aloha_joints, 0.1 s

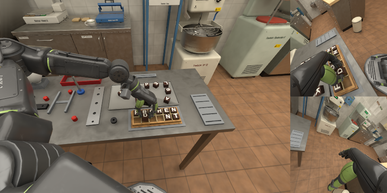R joints 143 78 -97 101 95 -98 24, 391 -412 348, 0 0 -100, 100 0 0, 96, tips 15 -12 123, 21 106 124, 4 106 125, -13 107 122, -28 104 102. L joints 110 64 -119 124 102 -45 0, 365 169 54, -21 -1 -98, -56 82 11, 24, tips 15 -26 125, 24 -64 126, 7 -66 125, -10 -42 57, -22 -41 52. Torso joints 400. Base. Head 27 47. Camera 93 35 489, 61 31 -73, 45 -89 0
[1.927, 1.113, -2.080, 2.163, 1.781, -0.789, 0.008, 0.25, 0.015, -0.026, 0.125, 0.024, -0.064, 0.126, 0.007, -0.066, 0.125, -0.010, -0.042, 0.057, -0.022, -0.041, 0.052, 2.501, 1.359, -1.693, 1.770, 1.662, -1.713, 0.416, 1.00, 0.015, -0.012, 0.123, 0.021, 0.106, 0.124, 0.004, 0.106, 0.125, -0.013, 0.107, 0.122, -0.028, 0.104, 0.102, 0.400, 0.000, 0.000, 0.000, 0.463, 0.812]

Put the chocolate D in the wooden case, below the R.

[1.913, 1.101, -2.081, 2.148, 1.777, -0.778, 0.001, 0.10, 0.015, -0.033, 0.123, 0.023, -0.060, 0.125, 0.006, -0.064, 0.125, -0.010, -0.042, 0.057, -0.021, -0.041, 0.052, 2.501, 1.359, -1.693, 1.770, 1.662, -1.713, 0.416, 1.00, 0.015, -0.012, 0.123, 0.021, 0.106, 0.124, 0.004, 0.106, 0.125, -0.013, 0.107, 0.122, -0.028, 0.104, 0.102, 0.400, 0.000, 0.000, 0.000, 0.463, 0.812]
